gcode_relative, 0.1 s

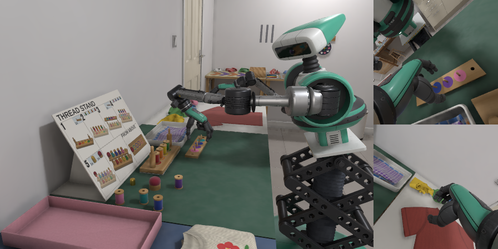R 523 -296 129, 40 -3 -92, 91 -8 40, 47, tips 14 16 124, 21 78 125, 4 78 125, -13 78 122, -28 80 110. L 555 84 47, -1 0 -100, 100 1 -1, 69, tips 15 -5 124, 24 -89 125, 7 -89 125, -10 -40 66, -21 -39 60. Base. Camera 331 1307 496, 21 -93 -30, -97 -22 1

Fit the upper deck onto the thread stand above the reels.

T2 G91 G1 X0.3 Y-0.1 Z-2.7 A0.3 B-0.1 C-0.6 S69.5
